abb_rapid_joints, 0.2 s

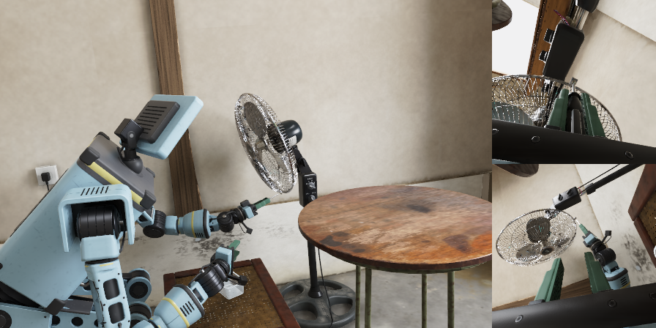R joints 45 16 -23 117 -100 29 -140, 546 -23 540, 57 82 9, -10 18 -98, 32. L joints 66 31 -21 83 -90 -27 133, 767 387 554, 95 15 28, -10 98 -20, 17. Torso joints 54. Camera 333 -1391 1176, 19 95 -24, 97 -21 -8
T_ROB_R: MoveAbsJ [44.8,16.1,-23.2,117.4,-99.5,28.5,-139.7], vmax, fine, tool0;
T_ROB_R: g_MoveTo 32.3;
T_ROB_L: MoveAbsJ [66.1,31.1,-21.3,82.9,-90.0,-27.5,133.1], vmax, fine, tool0;
T_ROB_L: g_MoveTo 17.5;
Set_torso [54.1];

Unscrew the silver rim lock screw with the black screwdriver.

T_ROB_L: MoveAbsJ [66.0,31.2,-21.3,82.8,-90.5,-27.6,106.0], vmax, fine, tool0;
T_ROB_L: g_MoveTo 0.4;
